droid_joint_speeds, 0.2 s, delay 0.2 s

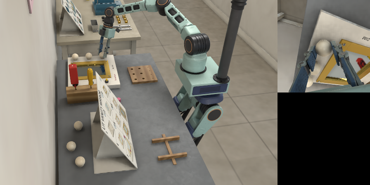R joints 80 73 62 66 -47 64 -62, 491 -453 63, 23 15 -96, -56 83 0, 41. Torso joints 375. Base. Camera 681 1396 1109, -19 -78 -59, -98 21 3

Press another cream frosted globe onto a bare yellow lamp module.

[-0.02, 0.01, -0.01, -0.04, 0.00, 0.03, -0.01, 0.58, 0.000, 0.000, 0.000, 0.00]
